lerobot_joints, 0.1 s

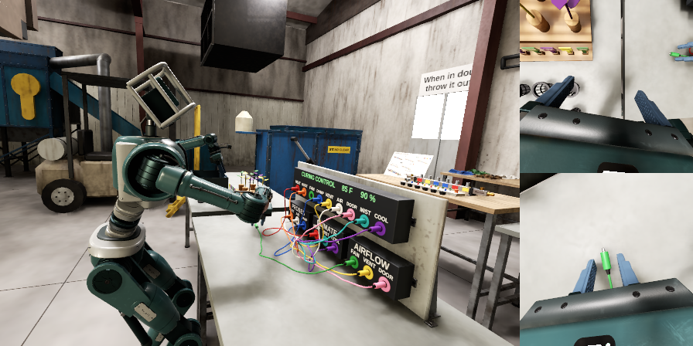R joints 69 17 -84 82 79 -58 -17, 500 66 27, 10 50 -86, 98 -19 0, 38. L joints -29 89 47 121 92 -85 16, 396 386 223, 36 -9 -93, -25 -97 0, 110. Torso joints 337. Base. Camera 77 -1038 469, 35 92 -16, 94 -35 5
{"right_j1.pos": 69.3, "right_j2.pos": 16.6, "right_j3.pos": -83.6, "right_j4.pos": 81.8, "right_j5.pos": 78.9, "right_j6.pos": -58.2, "right_j7.pos": -17.5, "right_grip.pos": 35, "left_j1.pos": -29.3, "left_j2.pos": 88.5, "left_j3.pos": 47.3, "left_j4.pos": 121.4, "left_j5.pos": 92.0, "left_j6.pos": -84.9, "left_j7.pos": 16.2, "left_grip.pos": 100, "t1.pos": 336.9, "forward.pos": 0.0, "left.pos": 0.0, "turn_left.pos": 0.0}

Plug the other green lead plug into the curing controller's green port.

{"right_j1.pos": 68.3, "right_j2.pos": 16.4, "right_j3.pos": -84.0, "right_j4.pos": 80.9, "right_j5.pos": 78.3, "right_j6.pos": -57.2, "right_j7.pos": -18.1, "right_grip.pos": 35, "left_j1.pos": -29.3, "left_j2.pos": 88.5, "left_j3.pos": 47.3, "left_j4.pos": 121.4, "left_j5.pos": 92.0, "left_j6.pos": -84.9, "left_j7.pos": 16.2, "left_grip.pos": 100, "t1.pos": 336.9, "forward.pos": 0.1, "left.pos": 0.0, "turn_left.pos": 0.0}
